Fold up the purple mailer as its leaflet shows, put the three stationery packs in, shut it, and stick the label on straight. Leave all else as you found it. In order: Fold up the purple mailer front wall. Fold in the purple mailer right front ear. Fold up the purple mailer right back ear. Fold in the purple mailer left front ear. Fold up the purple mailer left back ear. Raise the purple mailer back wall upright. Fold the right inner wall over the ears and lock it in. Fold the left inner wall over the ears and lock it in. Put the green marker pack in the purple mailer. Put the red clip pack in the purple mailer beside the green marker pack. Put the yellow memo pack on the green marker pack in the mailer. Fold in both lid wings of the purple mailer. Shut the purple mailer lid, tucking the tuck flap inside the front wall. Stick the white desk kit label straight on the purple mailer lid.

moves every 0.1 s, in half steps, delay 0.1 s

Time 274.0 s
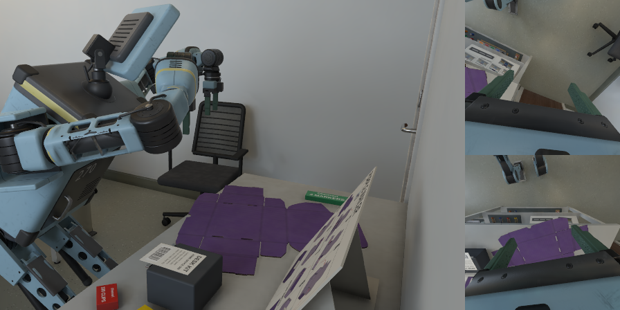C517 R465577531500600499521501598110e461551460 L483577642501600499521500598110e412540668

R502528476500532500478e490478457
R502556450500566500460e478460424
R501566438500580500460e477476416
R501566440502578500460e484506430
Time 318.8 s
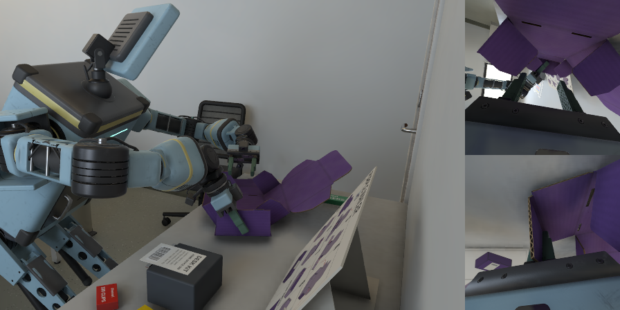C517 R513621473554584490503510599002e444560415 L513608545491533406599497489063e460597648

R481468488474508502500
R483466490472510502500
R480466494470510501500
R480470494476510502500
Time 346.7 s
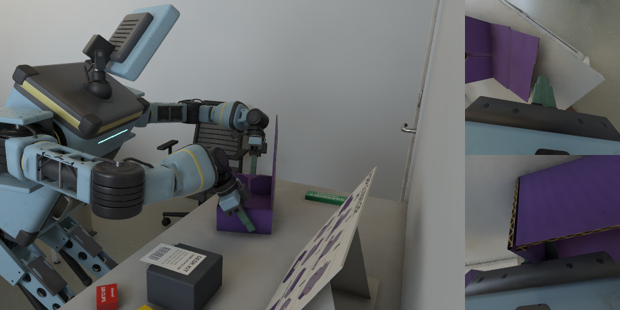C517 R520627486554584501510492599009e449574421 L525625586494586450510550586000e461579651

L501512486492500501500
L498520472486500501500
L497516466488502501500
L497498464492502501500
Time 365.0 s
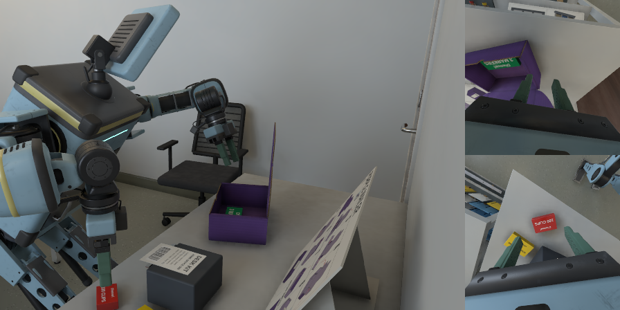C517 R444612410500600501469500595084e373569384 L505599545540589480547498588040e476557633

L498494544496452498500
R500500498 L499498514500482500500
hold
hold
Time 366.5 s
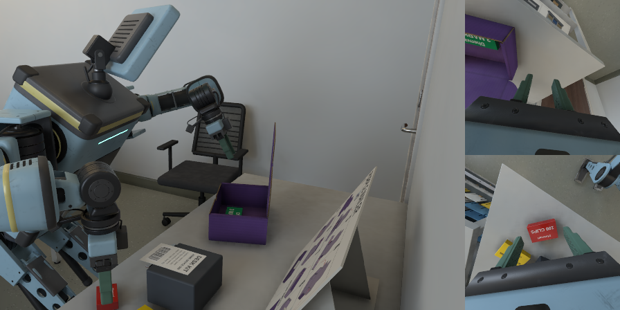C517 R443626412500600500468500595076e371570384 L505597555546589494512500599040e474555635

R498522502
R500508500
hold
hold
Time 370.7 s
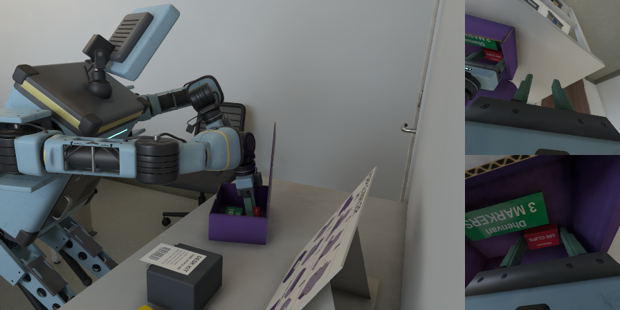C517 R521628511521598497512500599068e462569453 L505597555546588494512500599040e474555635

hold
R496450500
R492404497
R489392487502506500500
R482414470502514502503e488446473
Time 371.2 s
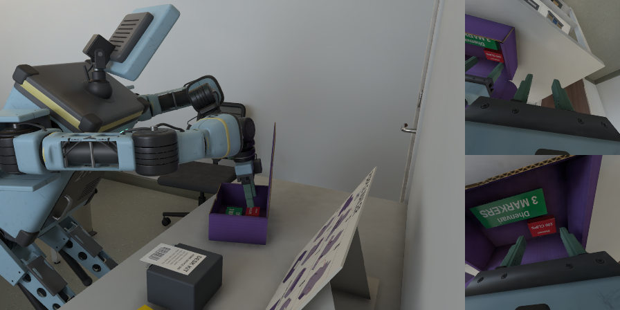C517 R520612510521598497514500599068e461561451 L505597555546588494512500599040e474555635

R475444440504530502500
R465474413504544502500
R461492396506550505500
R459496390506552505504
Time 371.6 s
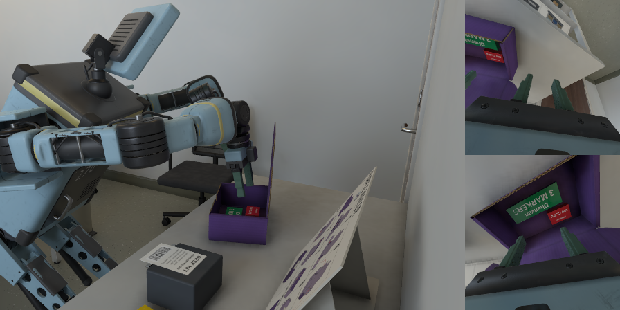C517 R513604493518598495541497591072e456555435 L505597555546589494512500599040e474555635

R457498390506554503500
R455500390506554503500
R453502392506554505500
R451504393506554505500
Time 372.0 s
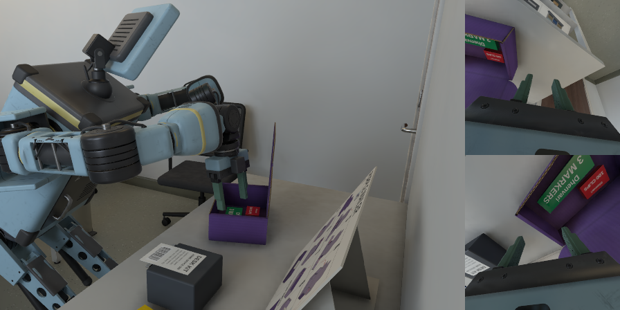C517 R503604469514599493574494567076e445556416 L505597555546588494512500599040e474555635

R449508395506554505500e434504428
R445510397506554505500e426504429
R443510397506554503500e421512433
R445510397506552503500e417512439
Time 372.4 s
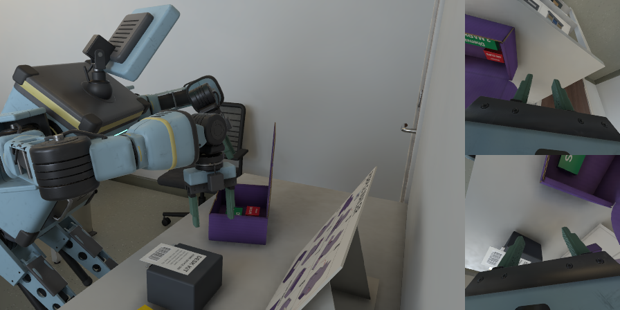C517 R491606446509599493595494531076e429558400 L505597555546588494512500599040e474555635

R445510397506552505500
R445510397506554505500
R445512397506554503500
R443512397506554503500
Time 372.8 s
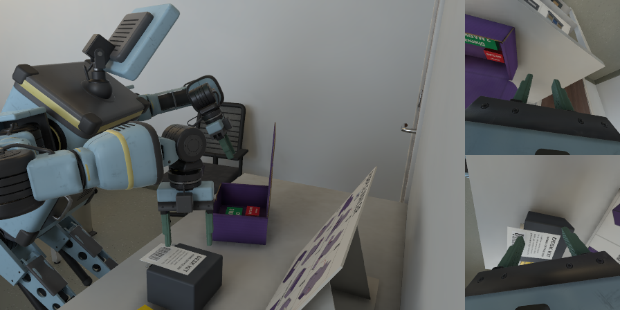C517 R479609424505600495599495491076e410562389 L505597555546589494512500599040e474555635

R443510397506554505500
R445510397506552505500
R445510397506552503500
R448510405504550502500
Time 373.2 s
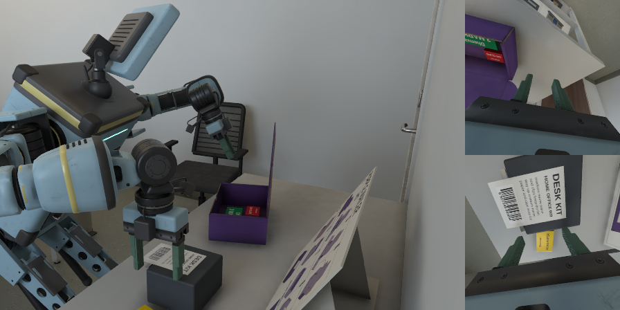C517 R466611402501600499588499452076e392566384 L505597555546589494512500599040e474555635

R467506441502532502500
hold
hold
hold
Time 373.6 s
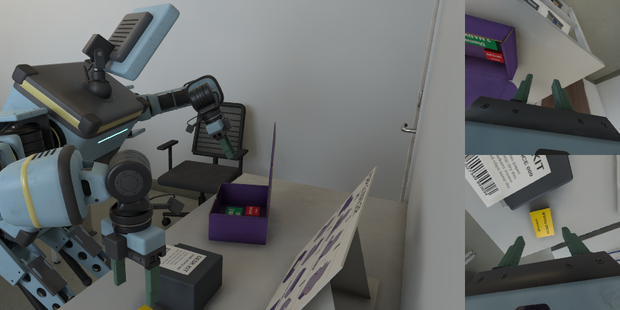C517 R462612394500600500580500440076e387567384 L505597555546589494512500599040e474555635

R500534500
R500566498500500500497
R500578498e494510497
R500570500500500500493e498506500
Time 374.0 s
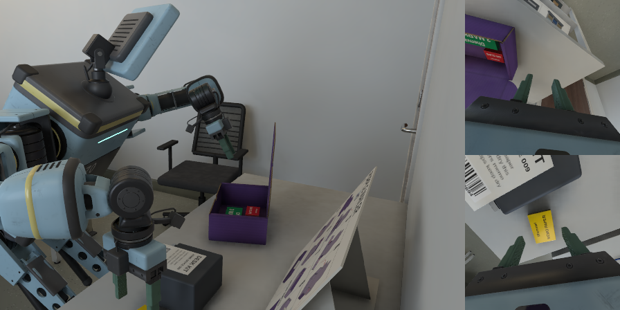C517 R462623394500600500580500440072e386568384 L505597555546589494512500599040e474555635

R500546500
R500524500
hold
hold
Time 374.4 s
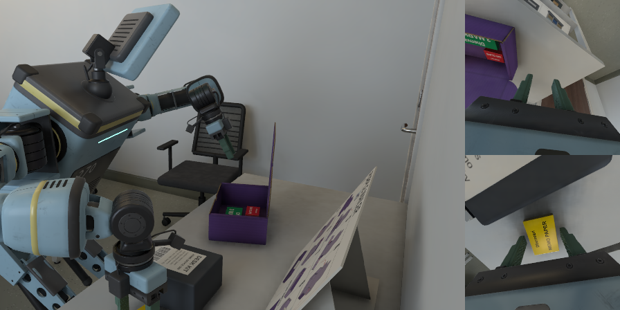C517 R462630394500600500580500440068e387569384 L505597555546589494512500599040e474555635

R500500500500500500479
hold
hold
hold
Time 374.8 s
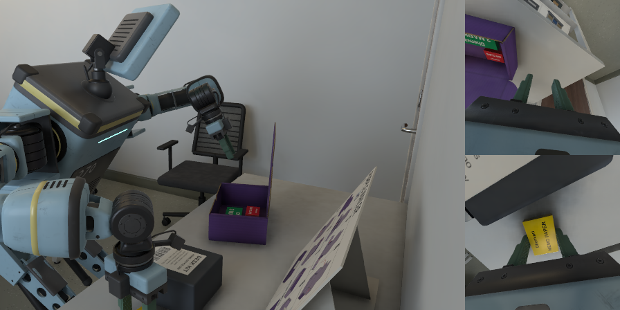C517 R462630394500600500580500440050e387569384 L505597555546589494512500599040e474555635

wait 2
R496448504
R493398511
R498384522500498498500
R509404535500496500500
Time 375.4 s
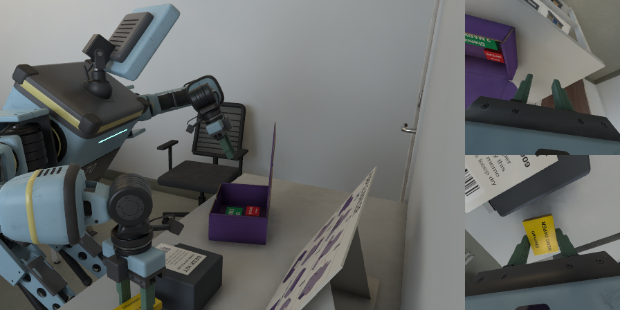C517 R461616395500600500580500440050e386567384 L505597555546588494512500599040e474555635

R529438561500492502500e547476508
R547472586500486502500e567476512
R560490601500484500500e581480517
R563498606502482500500e588486524
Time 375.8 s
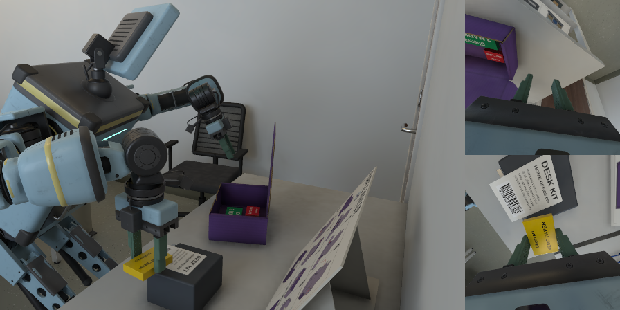C517 R467605407500600499584500445050e395563385 L505597555546589495512500599040e474555635

R563500608502482500500e594484532
R563500608500482500500e595484540
R563498608500482498500e596488548
R563500608502484498500e592492554
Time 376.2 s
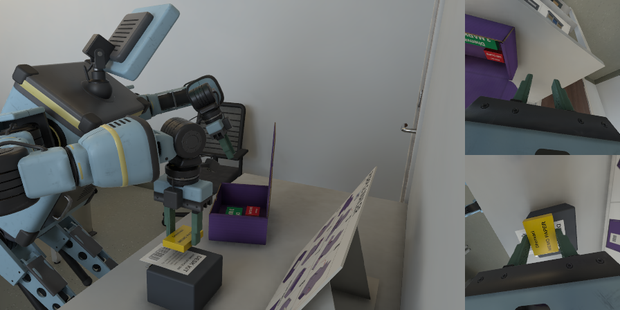C517 R482604433499600499591500459050e421559395 L505597555546589495512500599040e474555635

R563500608502484498500e591488564
R563500608500482500500e588490572
R559498607500482500500e582492577
R555502609500482498500e572494578
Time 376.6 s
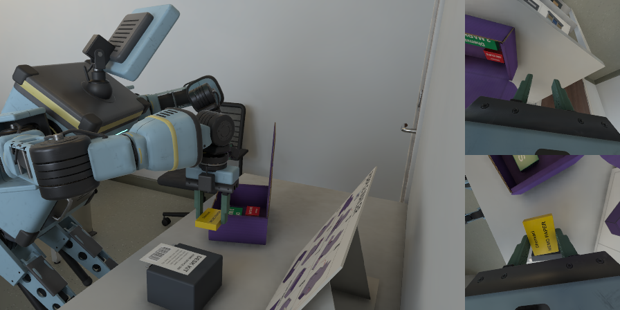C517 R496604457499600500596500471050e440556410 L505597555546588495512500599040e474555635

R538506614500482498500
R522510616500484500500
R511526603500486500500
R505542585502488498500
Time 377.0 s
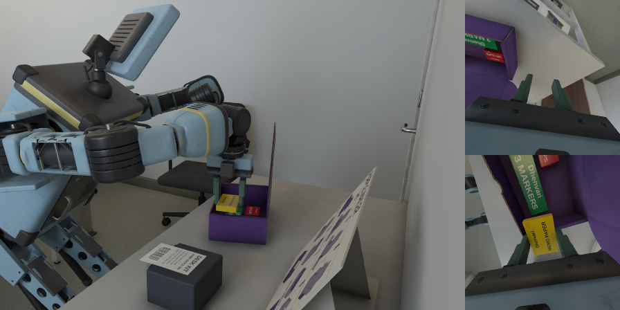C517 R503605478500600499598500482050e450556424 L505597555546589495512500599040e474555635

R500562550502492498500
R500576520
R500572504
R500556502500500500510
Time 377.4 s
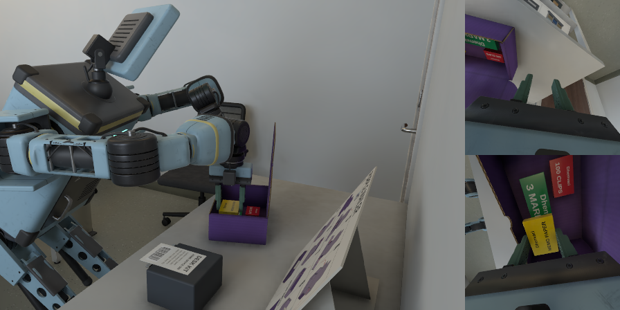C517 R504620491500600500599500488050e455565431 L505597555546589494512500599040e474555635

R500530500
hold
hold
hold
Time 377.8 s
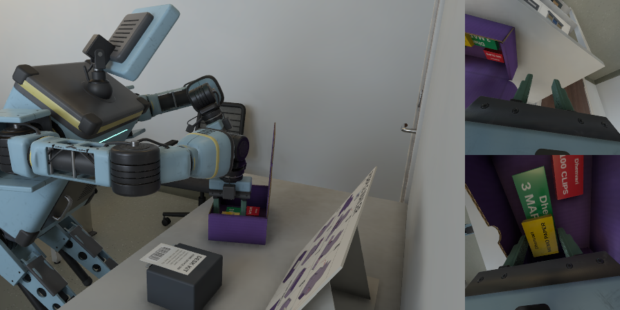C517 R504625491500600500599500488060e455567431 L505597555546588494512500599040e474555635

hold
R496448500e496464498
R492396497500500500495
R491378485502500500500
R491390467506500501489
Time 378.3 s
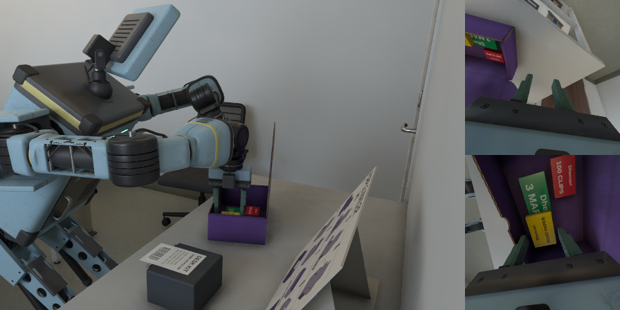C517 R503611490501600500599499488055e454557430 L505597555546588494512500599040e474555635

R495398445510500501500
R502404432510500501500 L504496498500506500500
R518414425508500501500 L519474490506532505500
R535424425508500501500 L536450481513562511503
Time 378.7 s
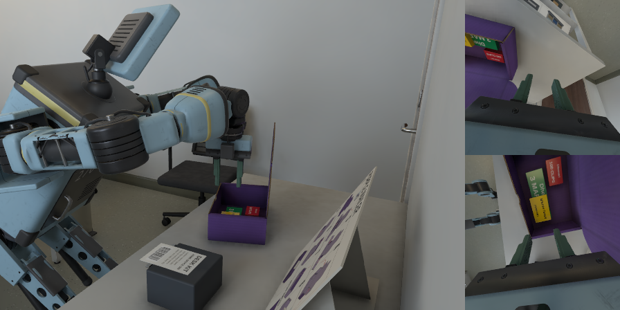C517 R503589478500600507599500488045e448550422 L506596555546589493516500599040e474555635

R551434426506500501500 L546436474515576513500
R560440427506500501500 L546436474515580513500e510476473
R565460449504500500500 L540444477513572513500e515476463
R567482474502500500500 L534454481509560511500e518482459
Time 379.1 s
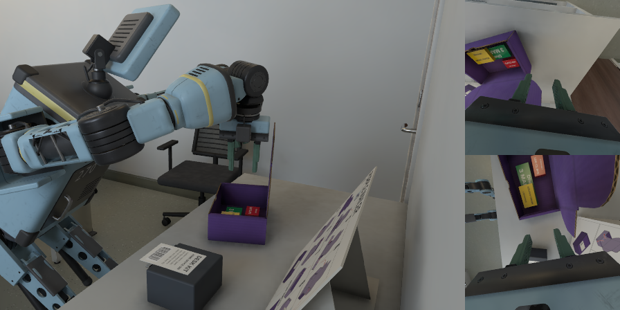C517 R514575462500599513599502488045e449546427 L515583550529594482566494575043e476550630

R567494488502500498500 L532460483509554509500
R549498494 L540466479511558507500
R522500498 L551472470513570509500
L555484467513572511500
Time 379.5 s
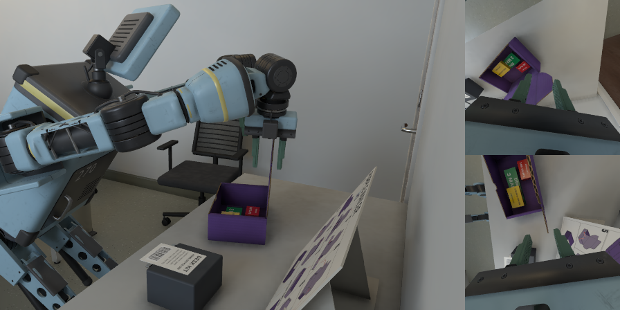C517 R525573460500599515599502488045e454545437 L522575546516597479589495545043e480548622

L555496467511564511500
L553502470511558509500
L540504479508544505500
L519502490504520500500
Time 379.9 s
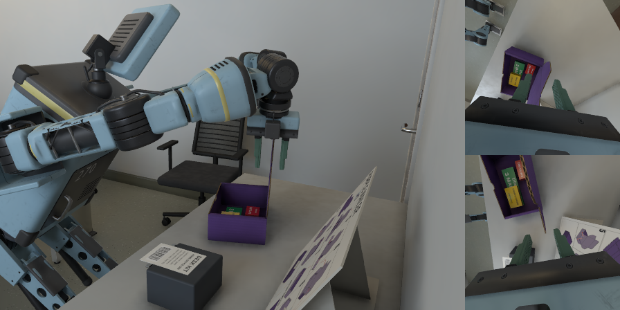C517 R525573460500599514599502488045e454545438 L535574538497599485600502493043e485547596

hold
R500500502
hold
R502516502500500502490 L500516498500500500491e502500504
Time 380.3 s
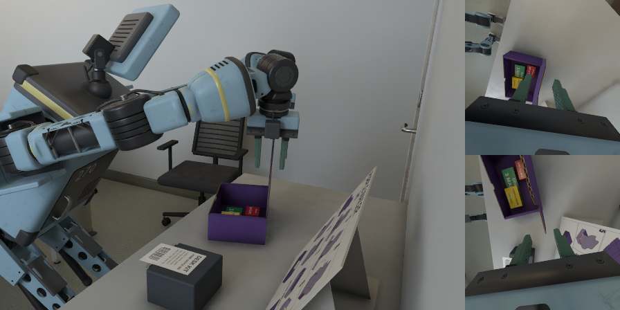C517 R525573460500599514599501488045e454545438 L536574538496599487599502488043e485546595

R503542508 L501542494500500502500
R503558512500500502474 L503558494500500502476
R503556510 L503558492500500502500
R501540506500500502493 L501540494500500500494
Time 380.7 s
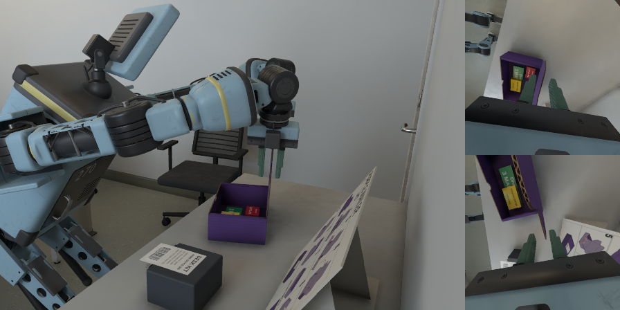C517 R526582462499599514599503488018e455550436 L536583537495599487599503488018e487551597

R500520502 L498520498500500500500
R500508502500500500486 L498506500500500500486
L500502500
hold
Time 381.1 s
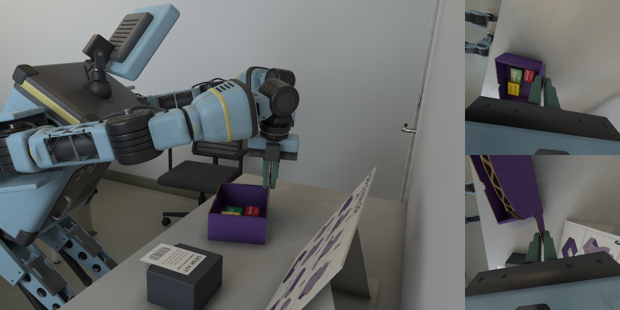C517 R526587462498599514599503488002e455551435 L536587536495599487599503488002e487553597

L500502500
R494500501500518500500 L494502499502480500500
R481500506500550500500 L480502498502448500500
R473500510498572500500 L472502496504426500500e493492532
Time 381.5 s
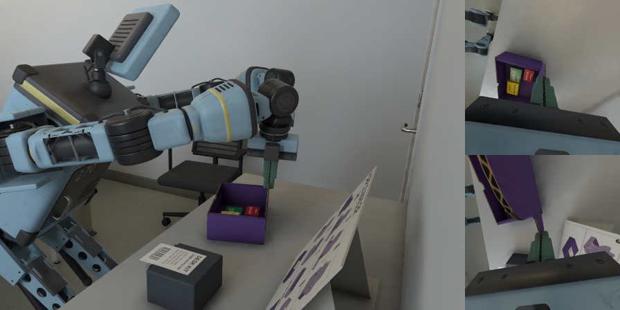C517 R525587462500599513597503478002e453551432 L535587536497599486600503499002e487553600

R473500516498580500500 L471502491504418500500e494484522
R476500520500582502500e480482474 L471502487504418502500
R480500524500582502500e485484485 L473502484504418502500
R482500527498582498500e489488489 L474502480502418498500
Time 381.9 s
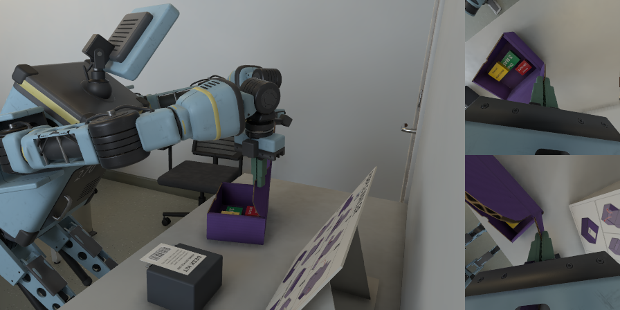C517 R519587465507599510568502427002e449549425 L529587534505599488583502555002e485550604

R481502531498580496500e491486493 L476504478500418496500
R479504530501576488500 L474508476497422490500
R475510530502570478500 L470512477496430480500
R472516526505558468500 L465518483491442469500
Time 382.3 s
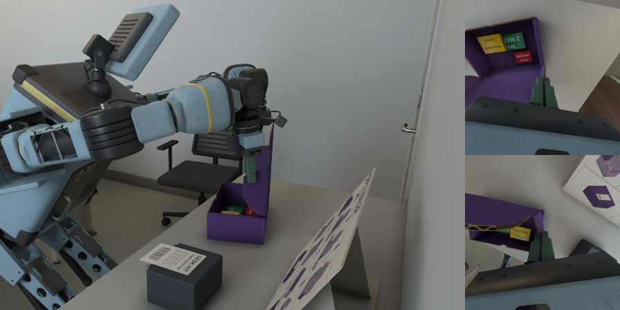C517 R515587471516599503523499403002e447546423 L524587530514599493544500590002e485548603

R468522521505544460500 L463524487487458463500
R467528515504530454500 L464532493488470457500
R467534511502520452500 L466536497490480451500e497498512
R469538507502512452500 L470540499492488451500e500500502
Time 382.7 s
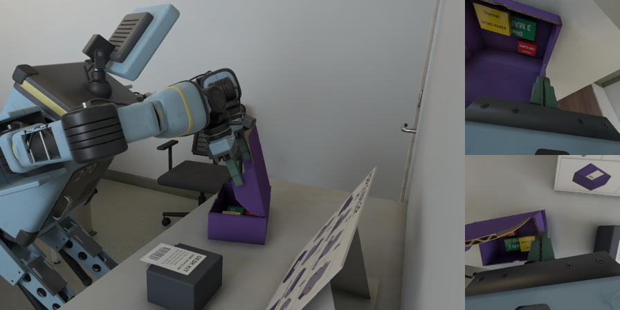C517 R508592475549587493486500401002e440546414 L515593527548588493510502599002e484546608

R469540505500506452500 L474542502492494449500e505510492
R474544504496500449500 L478544504494496447500e510518479
R476546504496498449500 L481546506496498448500e513526463
R482536502497496462526 L488536505497500460500
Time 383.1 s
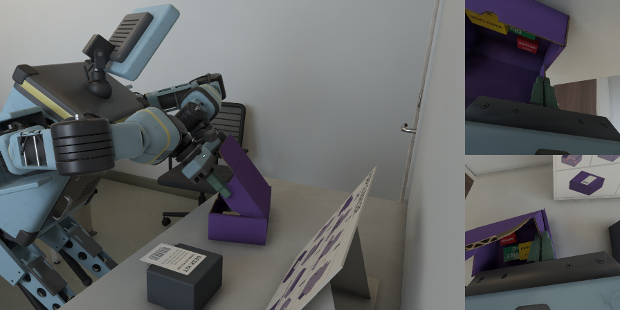C517 R502601476578562489483503401002e439554410 L509601527577563490508505600002e485550605

R490516503 L496518502500498480500
R498504502502498498500
R502500500502500500500 L500498500
hold
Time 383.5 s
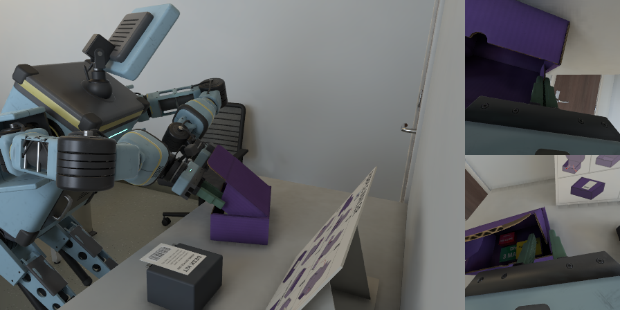C517 R500604477585551489485504401028e439557410 L508605527585552490509504600002e486552602

hold
R482490500
R451470504e490478495
R447470487496504500500e485478489
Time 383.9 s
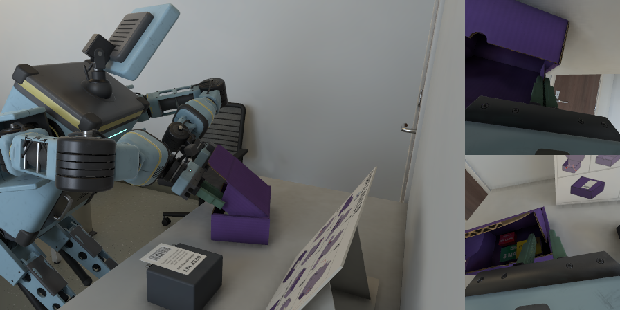C517 R499604477585552490485504401028e439557409 L508605528585552490509504600002e486552602

R476492452492512501500e477492482
R509514424492514503500e463502465
R527526416496508502500e450516456
R530512432503492508516e427510441
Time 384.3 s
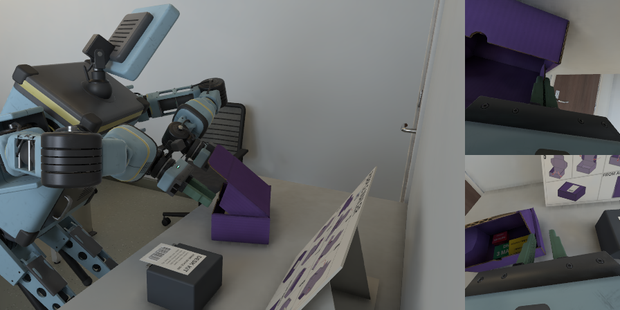C517 R494602466584552481478500402028e431556402 L508605528585552491508504600002e486552602

R528484460514472521500e409486442
R524460482522460528529 L500500500
R523452492522458528500
R522458496522460526514
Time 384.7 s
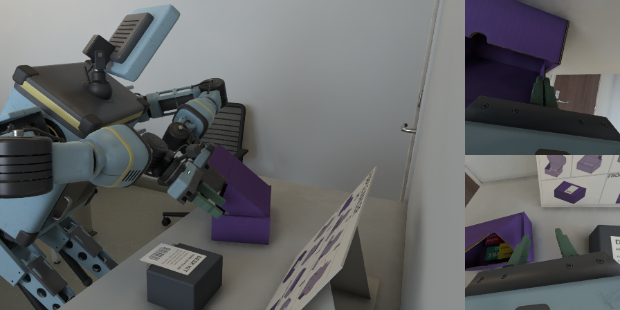C517 R500598458576565504498509400059e414552392 L508605528585552491509504600002e486552602

R527466508522460526500e494500497
R534474529522460528506e531512511
R543492564520462526500e571516532
R548510592518466522506e592512550
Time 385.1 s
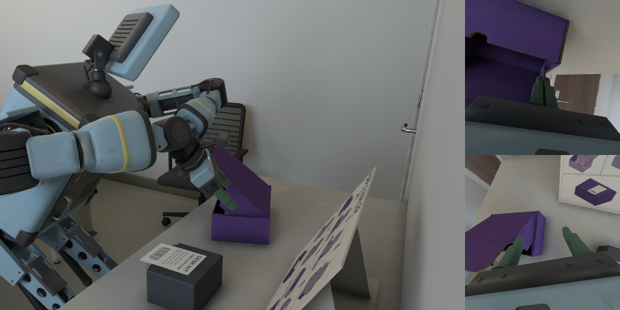C517 R506591462555575535523527407078e419554395 L508605528585552491508504600002e486552602

R551520607516470521500
R553520609514472519506
R553522609514470519500
R551522607514470519506
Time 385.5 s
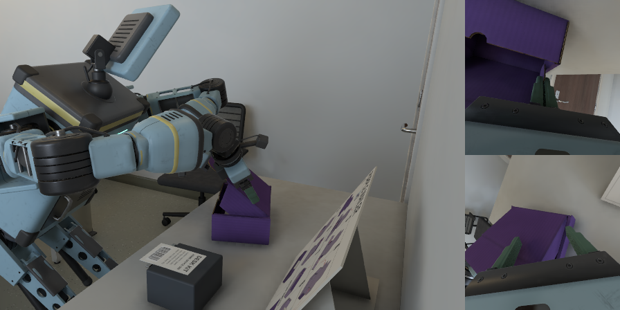C517 R518595485533577555538542418090e441558411 L508605528585552491508504600002e486552602

R548520600514474519500
R546516594515476517500
R535512565509484511500
R516506527504494504500
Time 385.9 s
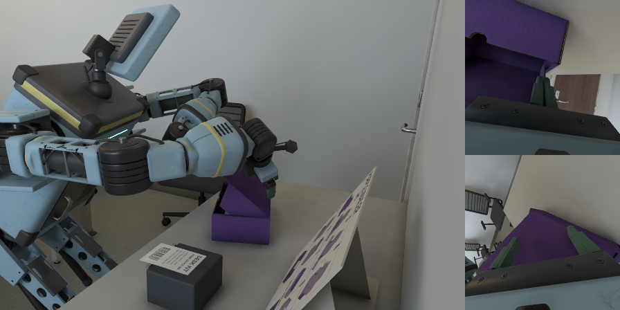C517 R528599506509573567547557432096e456566434 L508605528585552491508504600002e486552602

R504500502
hold
hold
R502504498
